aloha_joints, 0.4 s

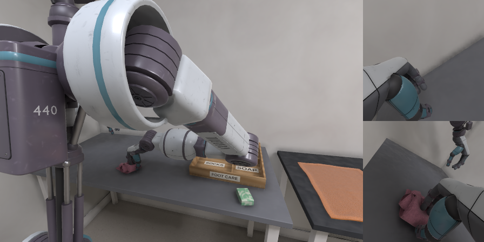R joints 58 28 -87 113 26 -44 29, 460 179 28, 9 17 -98, 43 88 19, 37, tips 21 31 153, 30 89 154, 6 87 154. L joints 80 75 -91 99 45 -32 50, 701 496 138, 14 0 -99, -99 0 -14, 38, tips 22 -29 153, 30 -87 155, 6 -87 154. Torso joints 548. Base. Camera -280 -379 558, 91 31 -29, 31 -95 -4
[1.389, 1.306, -1.580, 1.725, 0.790, -0.565, 0.869, 0.32, 0.022, -0.029, 0.153, 0.030, -0.087, 0.155, 0.006, -0.087, 0.154, 1.010, 0.492, -1.515, 1.969, 0.459, -0.775, 0.510, 0.31, 0.021, 0.031, 0.153, 0.030, 0.089, 0.154, 0.006, 0.087, 0.154, 0.548, 0.000, 0.000, 0.000]

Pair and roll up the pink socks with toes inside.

[1.392, 1.306, -1.579, 1.723, 0.794, -0.564, 0.865, 0.32, 0.022, -0.029, 0.153, 0.030, -0.087, 0.155, 0.006, -0.087, 0.155, 1.015, 0.480, -1.521, 1.952, 0.467, -0.786, 0.504, 0.25, 0.021, 0.036, 0.153, 0.030, 0.092, 0.155, 0.006, 0.080, 0.154, 0.548, 0.000, 0.000, 0.000]
